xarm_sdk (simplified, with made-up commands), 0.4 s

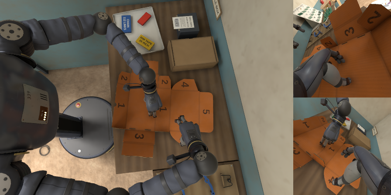R 625 -144 147, -5 0 -100, 0 100 0, 83, tips 15 -2 124, 24 96 125, 6 96 125, -10 40 66, -22 39 59. L 513 2 16, 0 0 -100, -17 99 0, 53, tips 17 -7 124, 23 -72 124, 6 -79 124, -9 -40 64, -21 -40 58. Base. Camera 474 -149 902, 3 23 -97, 99 -12 0
right.set_servo_cartesian([624.8, -144.0, 146.6, -179.9, -2.9, 179.9])
right.set_gripper_position(736)
right.move_thumb(15.1, -2.4, 124.4)
right.move_index(23.5, 96.0, 125.5)
right.move_middle(5.9, 95.5, 125.4)
right.move_ring(-9.8, 40.2, 65.9)
right.move_little(-21.6, 38.8, 59.3)
left.set_servo_cartesian([512.8, 2.2, 16.4, 179.8, 0.2, -170.5])
left.set_gripper_position(470)
left.move_thumb(17.3, -7.3, 124.2)
left.move_index(23.3, -72.0, 124.2)
left.move_middle(6.0, -78.8, 124.2)
left.move_ring(-9.5, -40.3, 63.8)
left.move_little(-21.1, -39.5, 57.8)
base.move(0.0, 0.0, 0.0)

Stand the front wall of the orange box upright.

right.set_servo_cartesian([586.2, -137.5, 126.5, -179.8, -2.8, 172.8])
right.set_gripper_position(471)
right.move_thumb(15.2, 14.4, 124.5)
right.move_index(23.5, 79.6, 125.6)
right.move_middle(5.9, 78.4, 125.5)
right.move_ring(-9.8, 39.6, 65.3)
right.move_little(-20.8, 39.5, 59.5)
left.set_servo_cartesian([515.5, 14.4, 15.9, 179.6, -0.1, -170.2])
left.set_gripper_position(77)
left.move_thumb(17.2, -40.6, 118.5)
left.move_index(22.1, -59.5, 122.0)
left.move_middle(6.0, -62.7, 121.3)
left.move_ring(-9.9, -40.9, 61.6)
left.move_little(-21.2, -39.5, 55.9)
